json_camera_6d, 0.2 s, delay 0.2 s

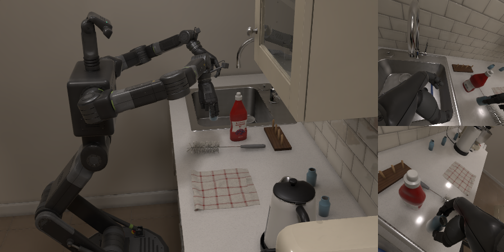R 105 -65 1976, 10 71 69, 19 67 -72, 30, tips 15 22 124, 24 68 125, 6 66 124, -10 42 56, -22 42 51. L 96 -256 2167, -1 91 -40, -95 -13 -27, 63, tips 15 -8 124, 24 -86 126, 6 -86 125, -10 -40 66, -21 -39 60. Base. Camera 1875, -4 -89 -45
{"right": {"position": [0.105, -0.065, 1.976], "rotation": [0.976, -0.205, 0.072, 0.194, 0.671, -0.716], "gripper": 0.030, "thumb": [0.015, 0.022, 0.124], "index": [0.024, 0.068, 0.125], "middle": [0.006, 0.066, 0.124], "ring": [-0.010, 0.042, 0.056], "little": [-0.022, 0.042, 0.051]}, "left": {"position": [0.096, -0.256, 2.167], "rotation": [0.300, -0.382, -0.874, -0.954, -0.134, -0.269], "gripper": 0.063, "thumb": [0.015, -0.008, 0.124], "index": [0.024, -0.086, 0.126], "middle": [0.006, -0.086, 0.125], "ring": [-0.010, -0.040, 0.066], "little": [-0.021, -0.039, 0.060]}, "base": [0.000, 0.000, 0.000]}

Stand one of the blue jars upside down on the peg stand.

{"right": {"position": [0.097, -0.089, 1.953], "rotation": [0.943, -0.328, 0.052, 0.312, 0.820, -0.479], "gripper": 0.015, "thumb": [0.017, 0.038, 0.120], "index": [0.023, 0.059, 0.123], "middle": [0.006, 0.060, 0.123], "ring": [-0.011, 0.044, 0.056], "little": [-0.022, 0.042, 0.050]}, "left": {"position": [0.085, -0.236, 2.093], "rotation": [0.471, -0.534, -0.702, -0.882, -0.309, -0.357], "gripper": 0.063, "thumb": [0.015, -0.008, 0.124], "index": [0.024, -0.086, 0.126], "middle": [0.006, -0.086, 0.125], "ring": [-0.010, -0.040, 0.066], "little": [-0.021, -0.039, 0.060]}, "base": [0.000, 0.000, 0.000]}
